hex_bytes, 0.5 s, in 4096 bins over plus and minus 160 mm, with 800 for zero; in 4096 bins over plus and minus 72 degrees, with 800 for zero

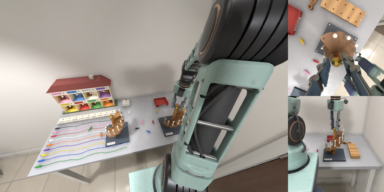R 227 492 442, 1 100 0, 82 -1 -57, 34. Base. Camera 729, 0 67 74, 100 0 0

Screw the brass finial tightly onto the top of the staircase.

80080080080180A167C1B800800800
